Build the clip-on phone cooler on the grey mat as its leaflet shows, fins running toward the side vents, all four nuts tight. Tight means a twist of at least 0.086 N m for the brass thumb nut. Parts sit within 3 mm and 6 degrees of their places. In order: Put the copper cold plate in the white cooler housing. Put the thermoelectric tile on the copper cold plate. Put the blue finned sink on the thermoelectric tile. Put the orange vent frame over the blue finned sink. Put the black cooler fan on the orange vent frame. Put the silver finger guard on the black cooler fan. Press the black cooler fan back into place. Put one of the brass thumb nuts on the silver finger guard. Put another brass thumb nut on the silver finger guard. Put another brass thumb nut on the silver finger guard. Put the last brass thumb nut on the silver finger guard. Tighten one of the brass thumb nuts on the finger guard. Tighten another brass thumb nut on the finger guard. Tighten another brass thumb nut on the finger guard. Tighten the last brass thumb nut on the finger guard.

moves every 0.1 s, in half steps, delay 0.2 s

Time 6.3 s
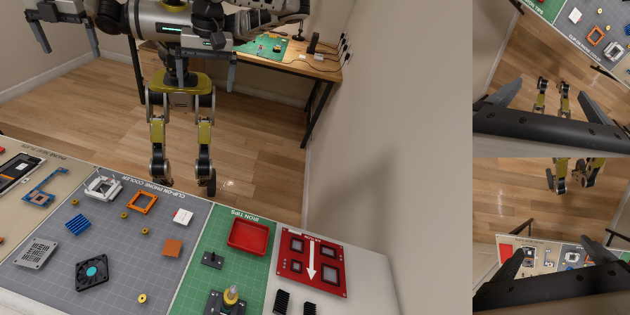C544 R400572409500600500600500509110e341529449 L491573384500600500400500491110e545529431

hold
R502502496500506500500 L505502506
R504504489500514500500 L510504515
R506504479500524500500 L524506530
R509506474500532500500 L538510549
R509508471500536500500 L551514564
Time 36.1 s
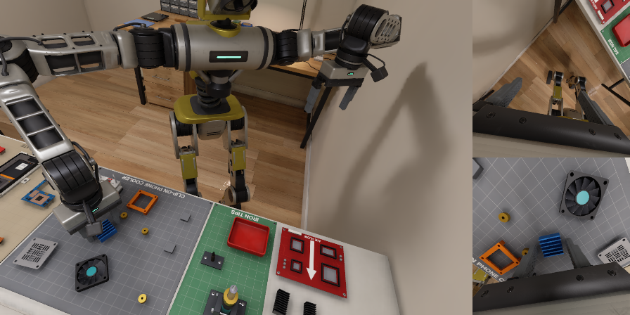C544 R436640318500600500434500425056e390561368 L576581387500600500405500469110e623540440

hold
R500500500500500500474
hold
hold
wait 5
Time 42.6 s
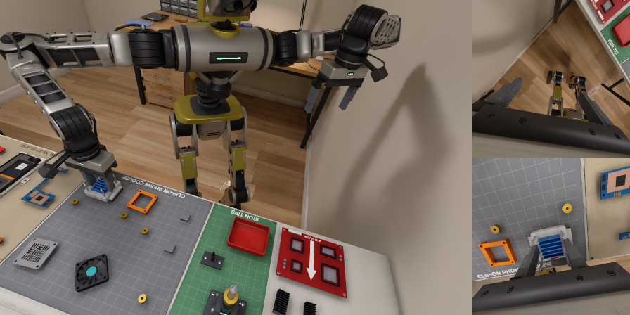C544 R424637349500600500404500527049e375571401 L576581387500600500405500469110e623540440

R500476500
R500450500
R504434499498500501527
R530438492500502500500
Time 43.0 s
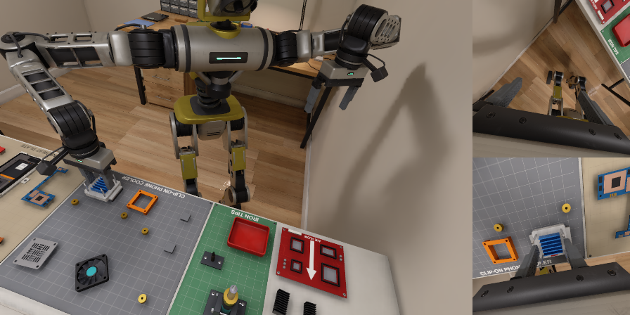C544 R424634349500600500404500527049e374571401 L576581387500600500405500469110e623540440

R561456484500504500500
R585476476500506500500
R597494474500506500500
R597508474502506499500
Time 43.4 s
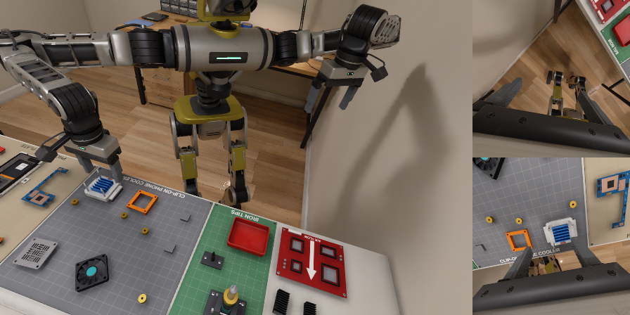C544 R430622347500600499404500528076e376568395 L576581387500600500405500469110e623540440

R587518477500506500500e557458410
R556540485
R523558493
R504556499
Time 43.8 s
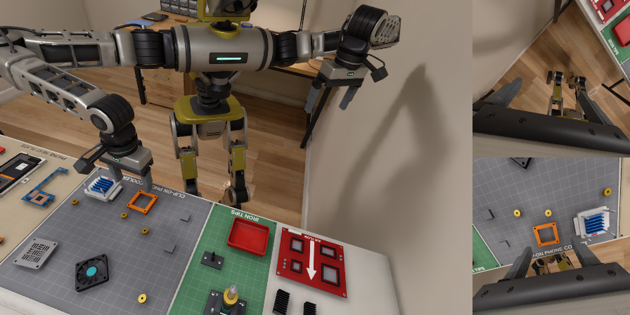C544 R450623342500600500405500533076e386559374 L576581387500600500405500469110e623540440

R500538500
R500518500
hold
hold
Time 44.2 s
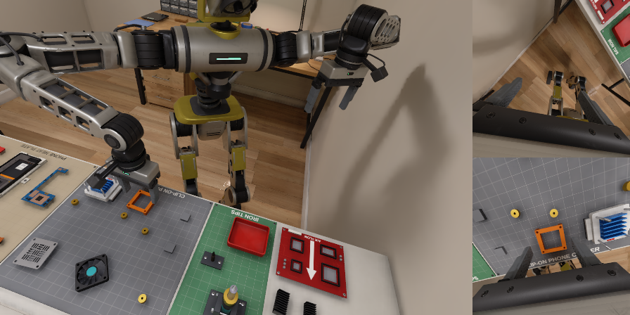C544 R453634341500600500406500533076e389559369 L576581387500600500405500469110e623541440

hold
R499510498
R499518498
R499526498
R500528500
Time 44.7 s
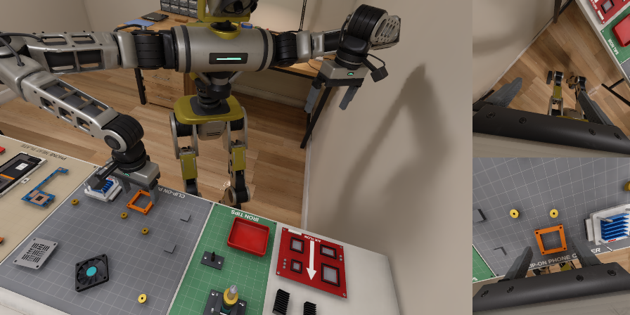C544 R453635341500600499406500533076e389560369 L576581387500600500405500469110e623541440

R500526500
R500520500
hold
R500502500
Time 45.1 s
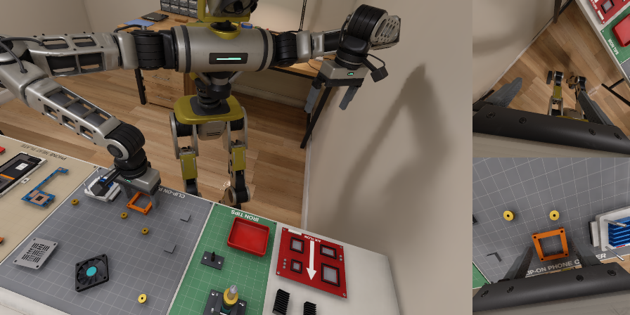C544 R453640341500600500406500533076e390561368 L576581387500600500405500469110e623541440

hold
R500500500502500499474
hold
R500500500500500500500
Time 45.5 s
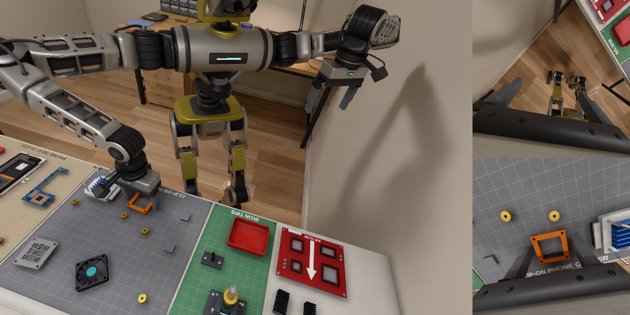C544 R453642341500600499406500533076e391562367 L576581387500600500405500469110e623541440

hold
hold
hold
R500486500
R500470500
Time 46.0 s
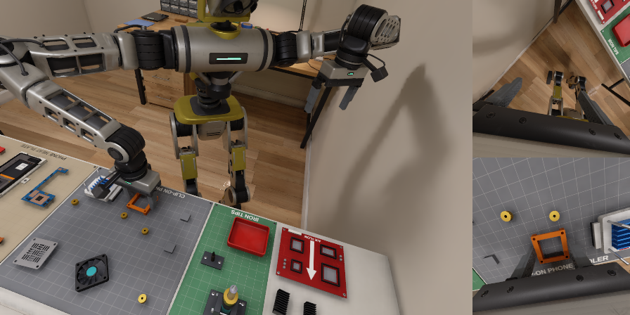C544 R453642341500600500406500533059e390562367 L576581387500600500405500469110e623541440

R500444500
R498426501
R491422502500508500500
R484434506500520500500e486486523
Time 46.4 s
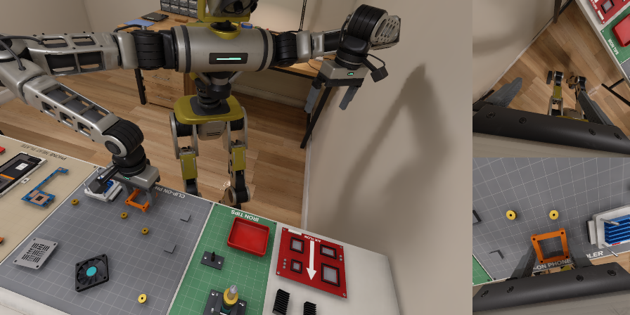C544 R453637341500600500406500533059e389560369 L576581387500600500405500469110e623541440

R473458508500540500500
R465482509501556502500
R460496511503564500500
R457500511500566500500
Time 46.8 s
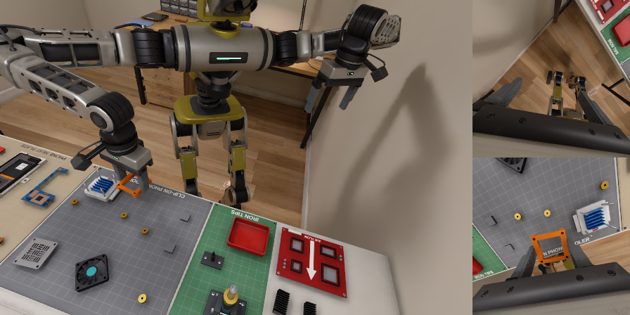C544 R450622341500600499409501543059e385558375 L576580387500600500405500469110e623540440

R455500513500568500500
R455502513500568500500
R455502513500566500500
R455500513501566502500
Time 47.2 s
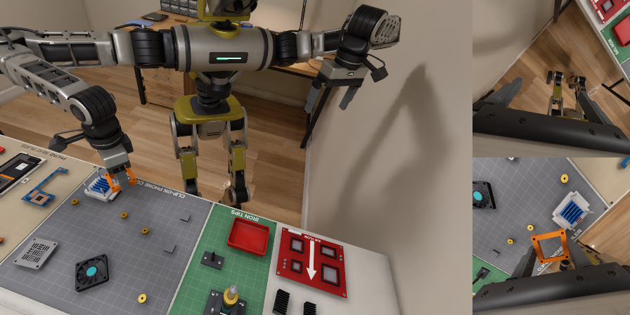C544 R441621344500600500439501579059e380563384 L576581387500600500405500469110e623540440

R455500513501566502500
R457502511500566500500
R461508510500560500500e490524543
R470512508500552500500e495522531
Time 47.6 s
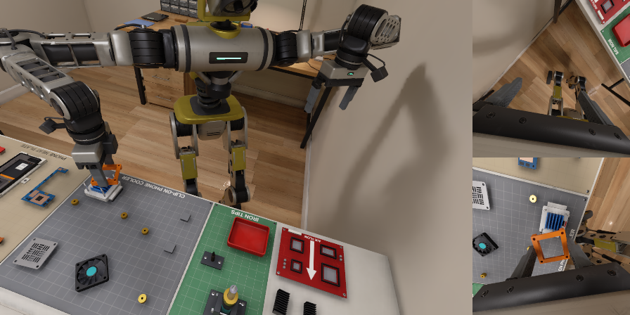C544 R432621347500600500485500599059e376568394 L576581387500600500405500469110e623540440

R481520503500532500500
R490526504
R496518501
hold
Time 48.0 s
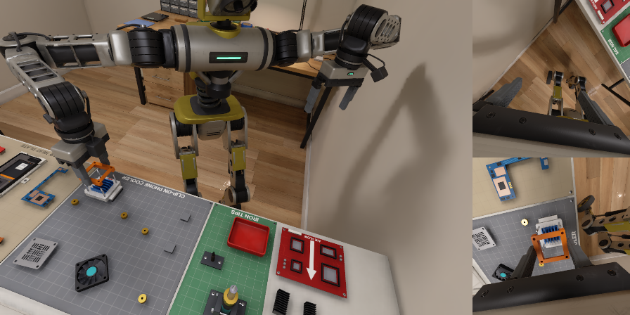C544 R424624349500600500527500596059e375572401 L576581387500600500405500469110e623540440

hold
hold
R500502500
R500506500
R500508500
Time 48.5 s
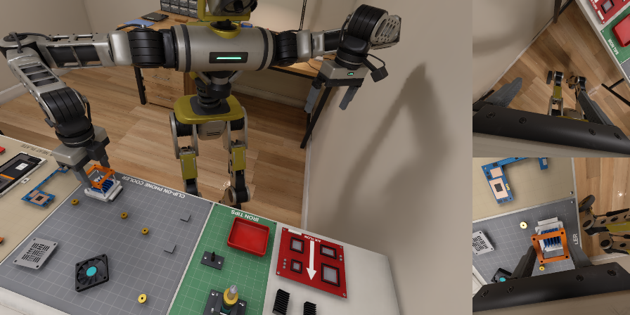C544 R424626349500600500528500596059e374572402 L576581387500600500405500469110e623540440

R500510500
R500512500
R500512500
R500510500
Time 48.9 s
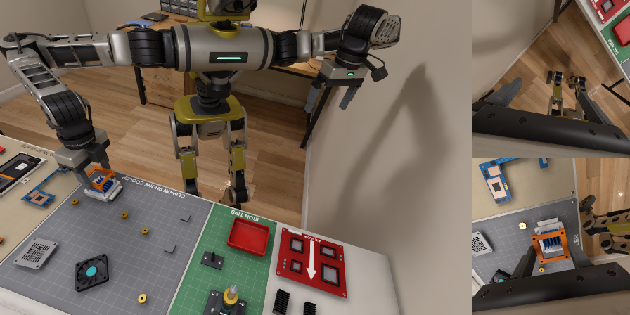C544 R424628349500600500527500596059e374572402 L576581387500600500405500469110e623540440

R500510500
R500510500
R500512500
R500512500
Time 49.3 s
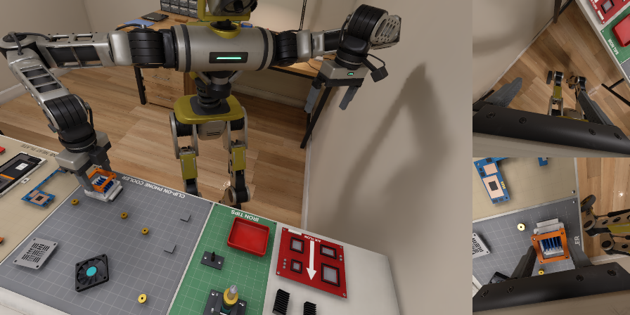C544 R424630349500600500527500596059e374572402 L576581387500600500405500469110e623540440

R500512500
R500510500
R500510500
R500510500
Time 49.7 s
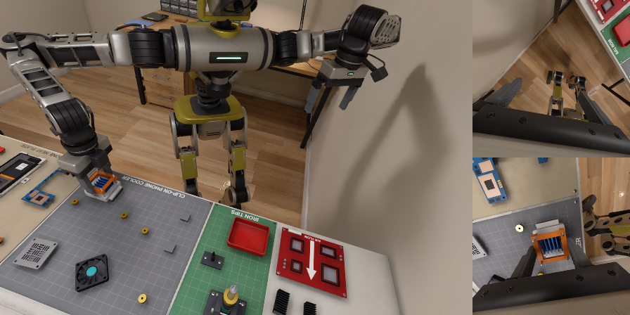C544 R424633349500600500527500596059e374571402 L576581387500600500405500469110e623540440

R500512500
R500512500
R500510500
R500506500
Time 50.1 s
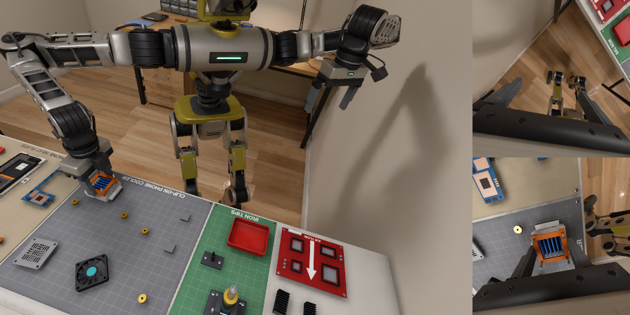C544 R424635349500600500527500596059e374571401 L576581387500600500405500469110e623540440

hold
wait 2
R500500500500498500510
hold
hold
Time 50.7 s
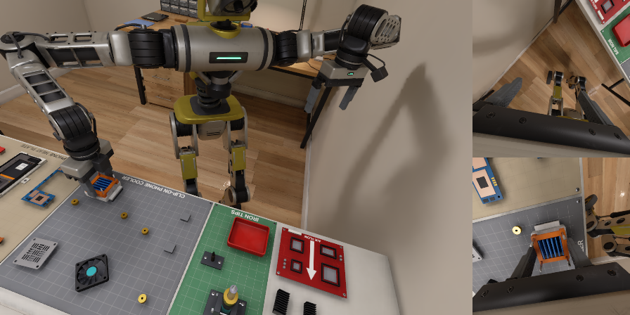C544 R424636349500600500527500596059e375571401 L576581387500600500405500469110e623540440

hold
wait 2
R500488500
R500470500
R500444500
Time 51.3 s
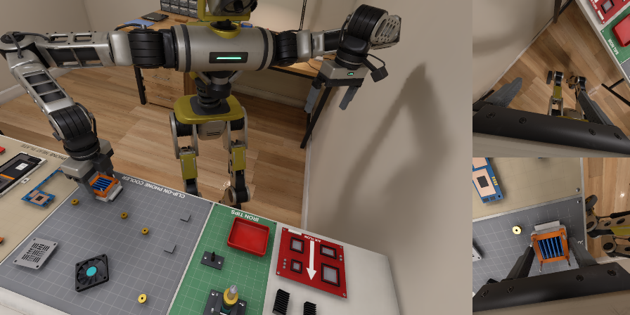C544 R424636349500600500527500596069e375571401 L576581387500600500405500469110e623540440

R502428493500498500507
R511436464501486502500
R520456429501474502500
R526478405500466500500
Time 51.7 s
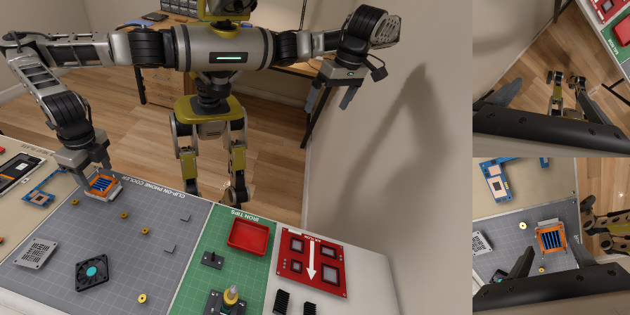C544 R424626348500600500526500597073e374571402 L576581387500600500405500469110e623540440

R530492397500462500500
R531498393500460500500e549456407
R531500390500460500500e556456412
R529500390497460500500e562460419
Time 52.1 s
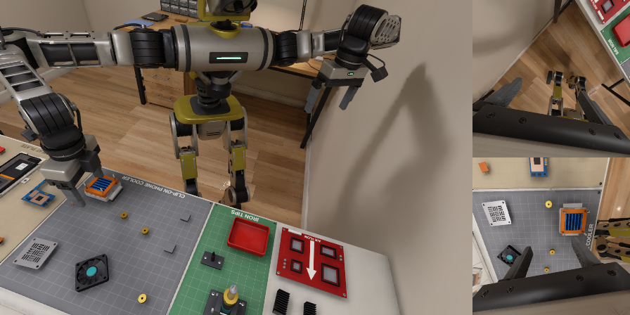C544 R428620333500600500507500600076e380563383 L576581387500600500405500469110e623540440

R528504393497460500500e568476422
R528510398497462500500e570490428
R526524411500466500500e569500437
R515548441497478500500e548512458
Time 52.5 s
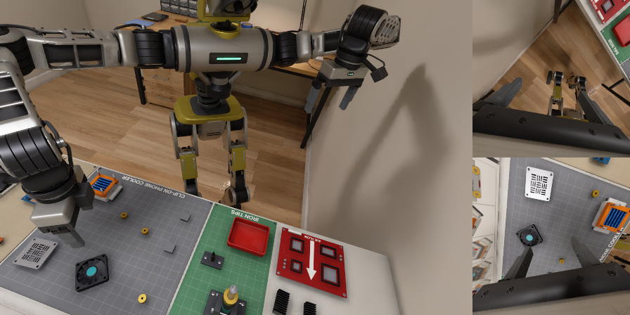C544 R434620310500600500478500597076e393555365 L576581387500600500405500469110e623540440

R506566473497492500500
R498562494
R497542500
R497522500
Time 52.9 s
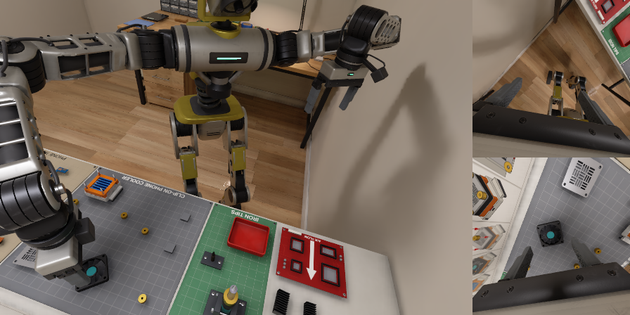C544 R439627295500600500458500591076e404557355 L576581387500600500405500469110e623540440

hold
hold
hold
R499508498
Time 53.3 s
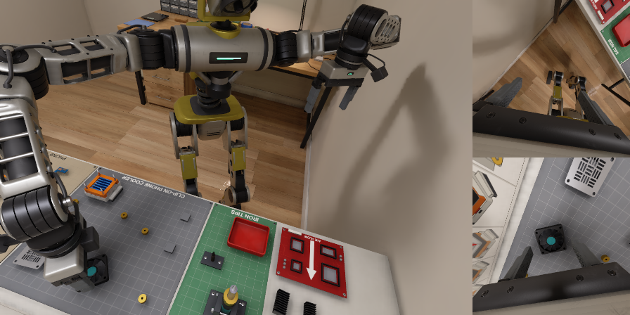C544 R438634294500600500459500591076e404559355 L576581387500600500405500469110e623540440

R499518498
R500526500
R500530500
R500526500
R500520500
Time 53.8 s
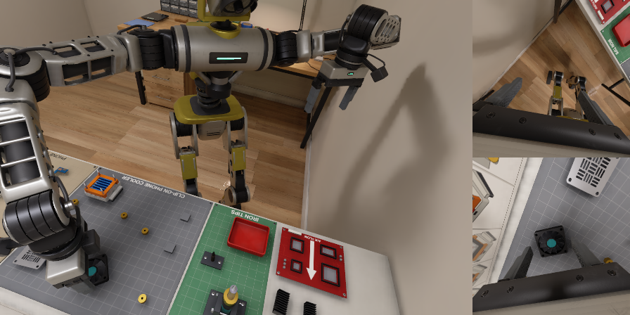C544 R438638294500600500459500591076e405561354 L576581387500600500405500469110e623540440

R500510500
hold
hold
R500500500500500500474
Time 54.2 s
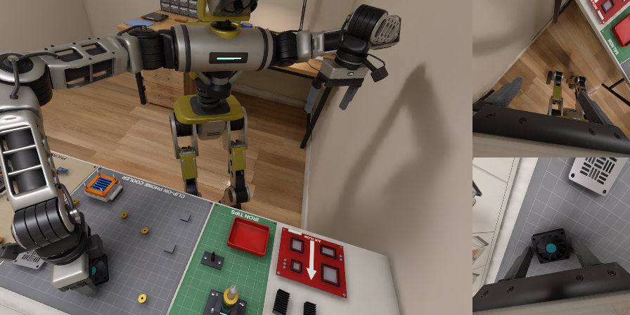C544 R438642294500600500459500591076e406562354 L576581387500600500405500469110e623540440

hold
hold
hold
hold
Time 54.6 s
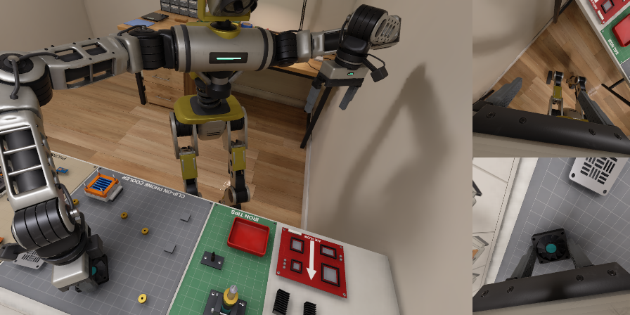C544 R438642294500600500459500591059e406562354 L576581387500600500405500469110e623540440

hold
R500488500
R500470500
R500444500
R500426503
R496416511500496500500
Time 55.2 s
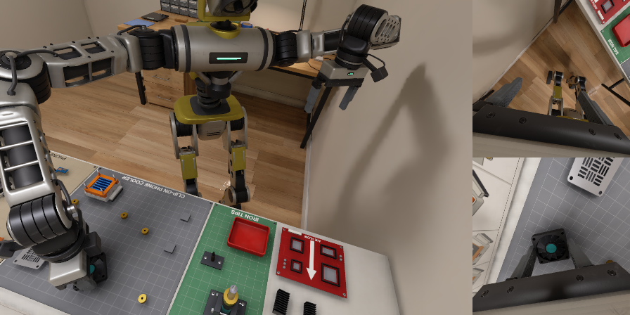C544 R438638294500600500459500591059e405561354 L576581387500600500405500469110e623540440

R494422527500490500500
R485450559501474502500e453484541
R474478589501458502500e435496562
R469496604502450499500
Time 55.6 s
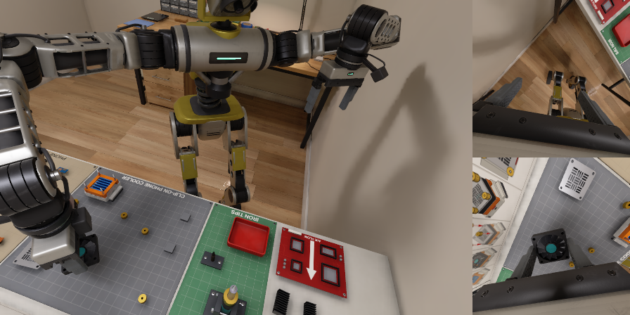C544 R438623297500600499456501590059e401556358 L576581387500600500405500469110e623540440

R472500607502450499500
R472500607503452500500
R469502607503452500500
R469502607501450502500
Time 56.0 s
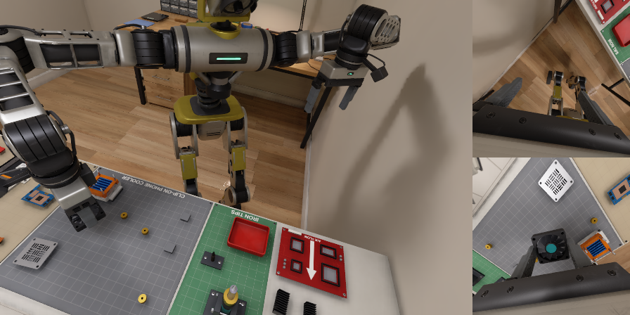C544 R431620320500600499426501567059e386558373 L576581387500600500405500469110e623541440

R470504603500452500500
R477512586502460499500
R482524564503470500500
R489530536501482502500
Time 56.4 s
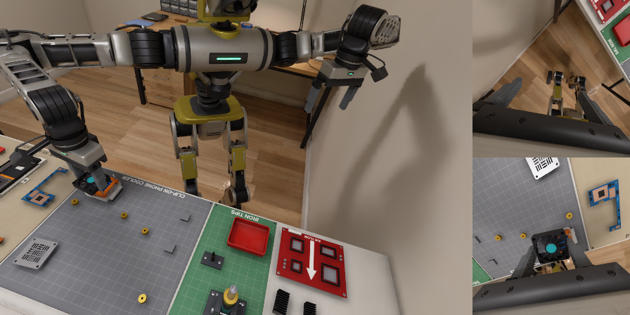C544 R425620342500600499407501538059e376568393 L576581387500600500405500469110e623540440

R495530515
R500518506
hold
R500500500
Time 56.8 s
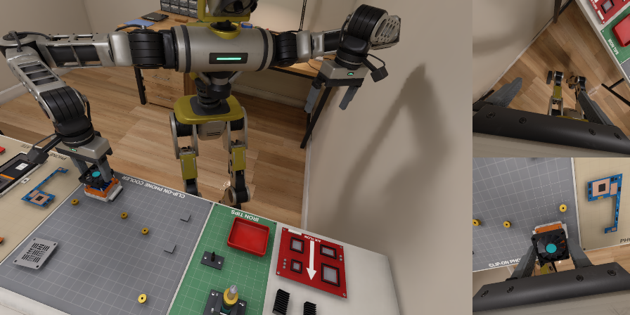C544 R423626349500600499404500527059e374571402 L576581387500600500405500469110e623540440

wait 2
R502502499
R502504499
R502504499
R500506500
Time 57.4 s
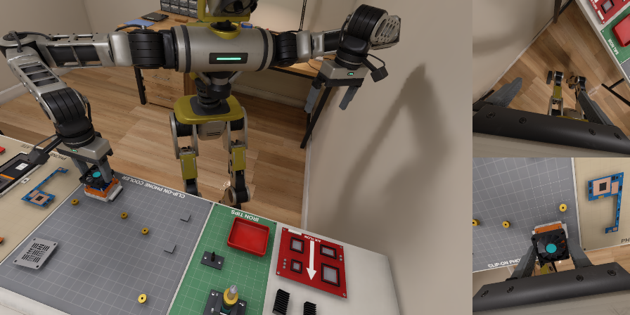C544 R423626349500600500404500527059e374571402 L576581387500600500405500469110e623540440

R500508500
R500508500
R500506500
R500506500
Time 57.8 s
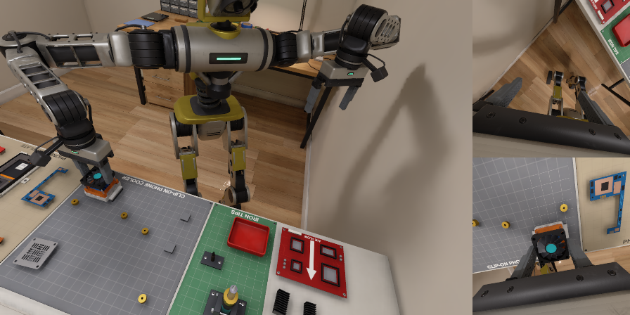C544 R424628349500600500404500527059e374571402 L576581387500600500405500469110e623540440

hold
hold
hold
R500500500
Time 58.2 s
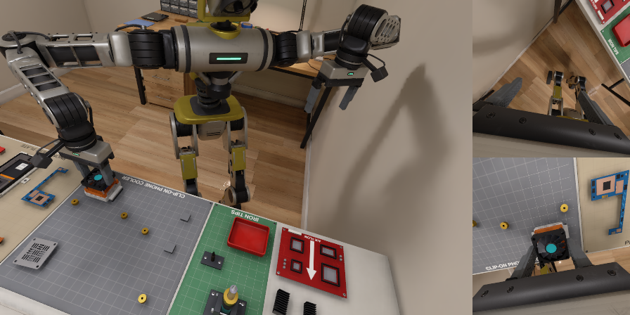C544 R424629349500600500404500527059e374571402 L576581387500600500405500469110e623540440

R499500498
hold
R499500498
hold
R500502500
R501504502
R501506502
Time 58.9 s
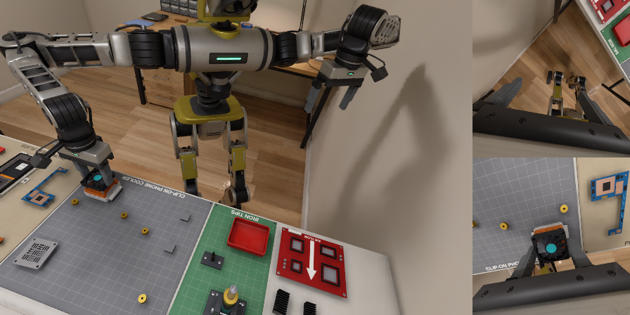C544 R423629349500600500404500527059e374571402 L576581387500600500405500469110e623540440

R500508500
R500510500
R500510500
R500510500
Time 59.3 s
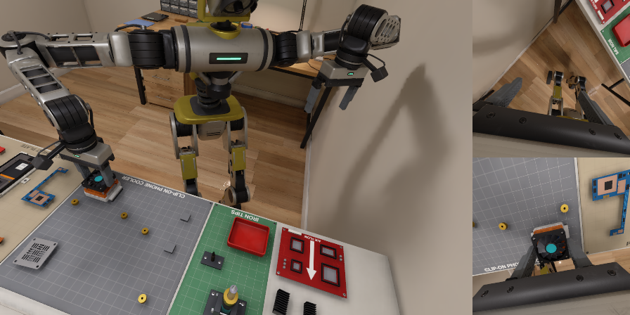C544 R424630349500600500404500527059e374571401 L576581387500600500405500469110e623540440

R500510500
R500510500
R500508500
hold
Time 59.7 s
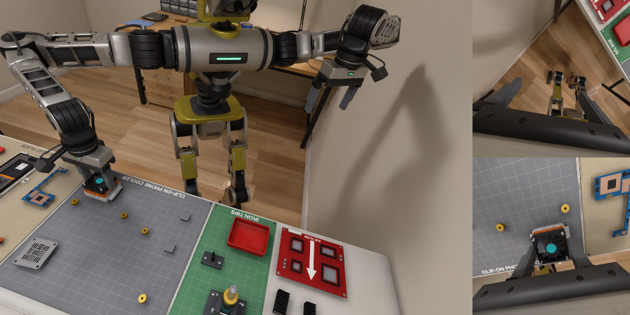C544 R424633349500600500404500527059e374571401 L576581387500600500405500469110e623540440

hold
R500500500500500500510
hold
hold
hold
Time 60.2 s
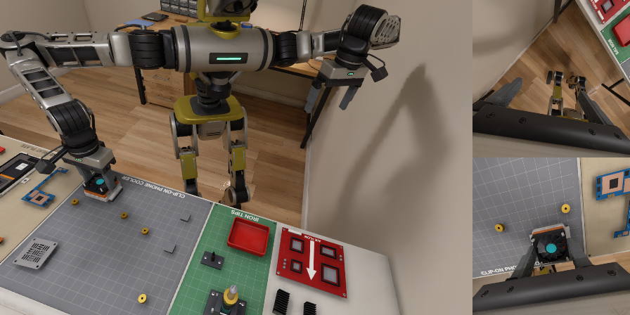C544 R424634349500600500404500527059e374571401 L576581387500600500405500469110e623540440

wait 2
R500488500
R500474500e500508506
R499454498e501506502
R496440490502500499507e503502492
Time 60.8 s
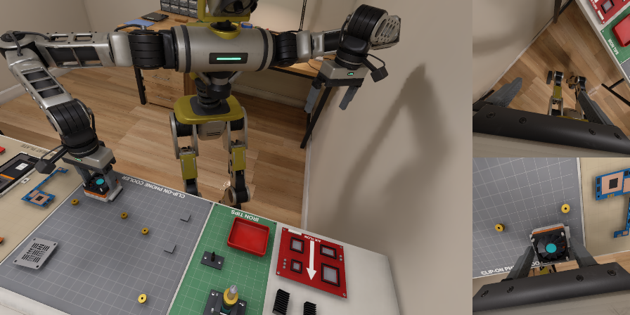C544 R424633349500600500404500527069e374571401 L576581387500600500405500469110e623540440

R487448464503498500500
R475464435500496500500
R467484417500494500500
R464494410500494500500
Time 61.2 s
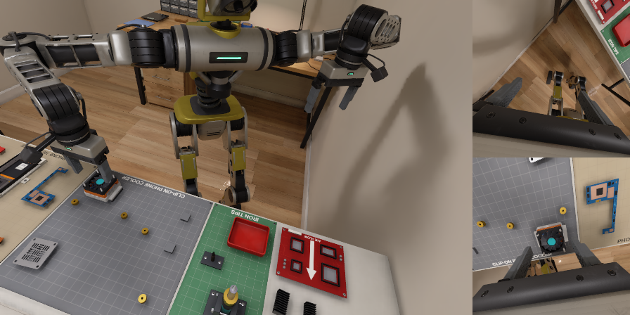C544 R422622345500600500404500527076e375571400 L576581387500600500405500469110e623540440

R464498407
R462500405498496501500
R462502405498494501500
R464504407498494501500
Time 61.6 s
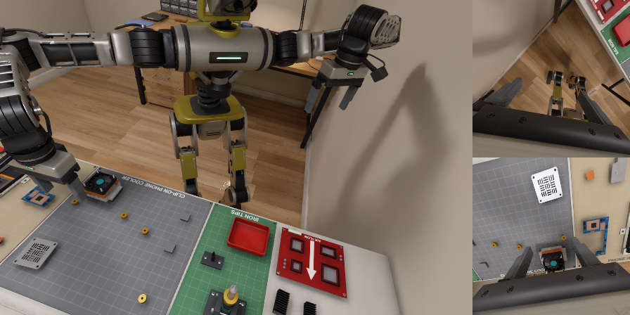C544 R415620327501600501403500523076e378565389 L576581387500600500405500469110e623540440

R469518419498496501500
R476534436498496501500
R484554463
R492564485e512504484
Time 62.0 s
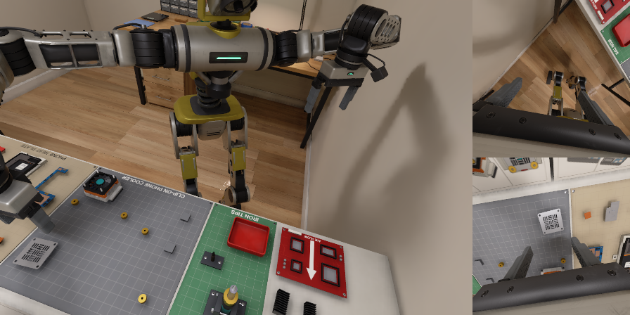C544 R407621308500600501402500520076e384560376 L576581387500600500405500469110e623540440

R497554497e506502492
R500534500
hold
R498506501
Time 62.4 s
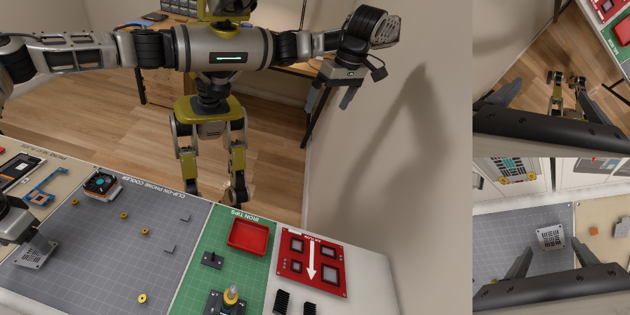C544 R405632303500600501402500518076e388561371 L576581387500600500405500469110e623540440

hold
hold
R500508500
R500516500
R499522498
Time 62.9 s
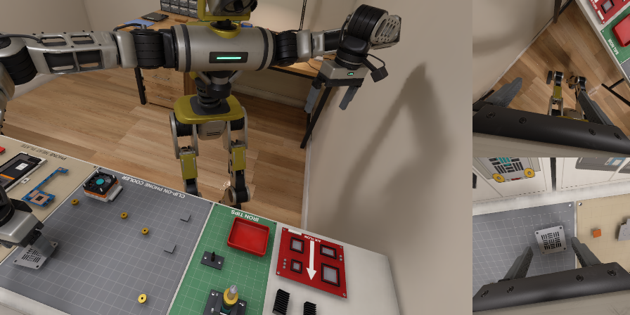C544 R405634303500600500402500518076e388561371 L576581387500600500405500469110e623540440

R497524500
R500522500
R500516500
R500508500
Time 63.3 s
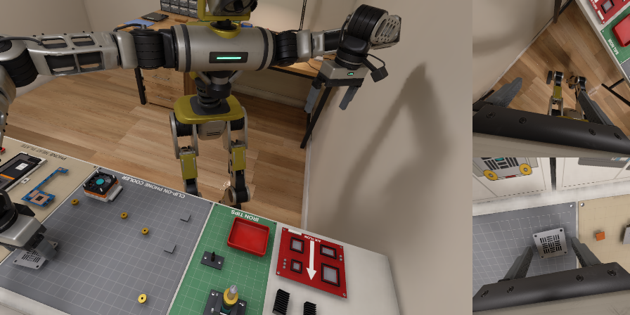C544 R405639303500600500402500519076e389562370 L576581387500600500405500469110e623540440

hold
hold
R500500500500500500474
hold
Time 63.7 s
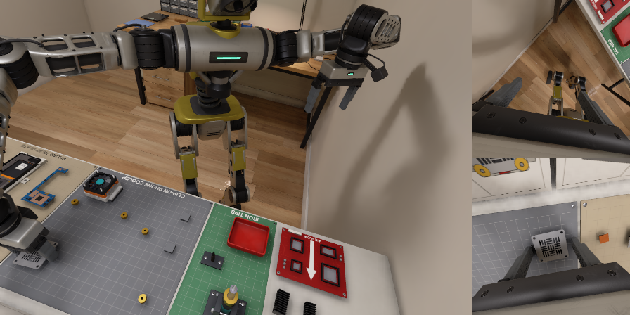C544 R405641303500600500402500518076e389562369 L576581387500600500405500469110e623540440

hold
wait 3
R500490500
R500476500
R500452500
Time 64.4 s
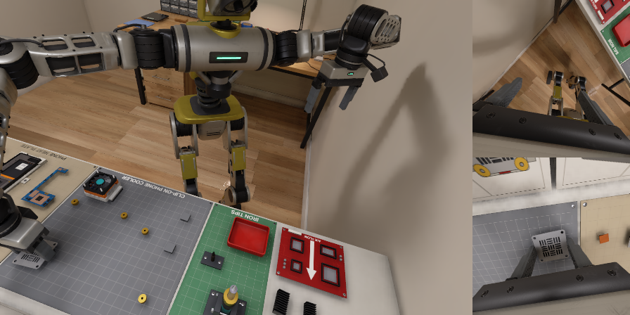C544 R405641303500600500402500518059e389562369 L576581387500600500405500469110e623540440

R501434502
R504426510
R508430522
R519452549500502500500
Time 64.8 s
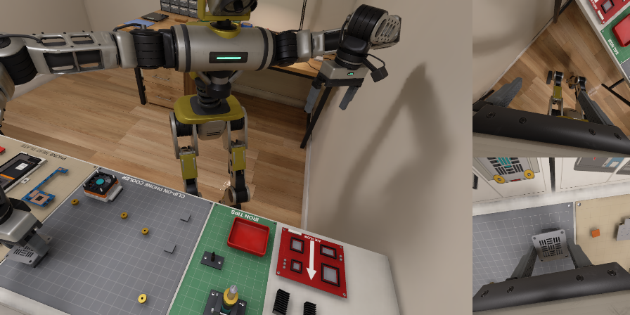C544 R405632303500600500402500518059e387561371 L576581387500600500405500469110e623540440

R529478576502504499500
R535494589502506499500
R538500592502506499500
R539502593502506499500
